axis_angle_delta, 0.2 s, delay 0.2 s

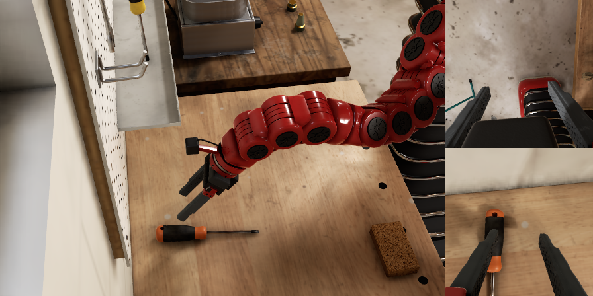R 238 -781 941, -4 -57 -82, -98 17 -7, 56. L 655 168 1148, 0 0 -100, 0 -100 0, 80. Camera 956 -811 1895, -67 10 -74, 15 99 0

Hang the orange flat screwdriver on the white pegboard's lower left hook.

right position: 4.2 0.5 -2.3; rotation: -0.61 0.54 0.58 8.0
left position: 0.0 0.0 0.0; rotation: -0.73 -0.67 -0.15 0.1
